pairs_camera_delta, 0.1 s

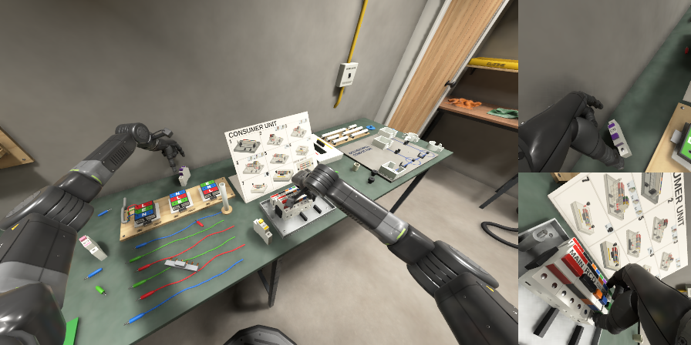R 179 79 686, 37 55 75, -48 -57 66, 26, tips 13 18 124, 14 74 125, 6 44 72, -10 40 64, -21 39 58. L -356 -50 767, 21 75 63, 0 64 -77, 65, tips 15 8 124, 15 -101 125, 7 -43 74, -10 -40 66, -22 -39 60. Base. Head 10 39. Camera 573, 0 -76 -65

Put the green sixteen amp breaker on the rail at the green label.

R: position x=+2 y=+14 z=+7 rotation rx=-0.7 ry=+0.0 rz=+0.0 grip=-16 thumb thumb_x=+5 thumb_y=+16 thumb_z=-3 index index_x=+3 index_y=-16 index_z=-3 middle middle_x=+0 middle_y=+0 middle_z=-3 ring ring_x=+0 ring_y=+0 ring_z=-3 little little_x=+1 little_y=+0 little_z=-2 | L: position x=+0 y=+0 z=+1 rotation rx=-0.1 ry=+0.0 rz=+0.0 grip=+1 thumb thumb_x=+0 thumb_y=+0 thumb_z=+0 middle middle_x=+0 middle_y=+0 middle_z=+0 ring ring_x=+0 ring_y=+0 ring_z=-1 little little_x=+0 little_y=+0 little_z=+0 | head pan=-0.1 tilt=+0.0
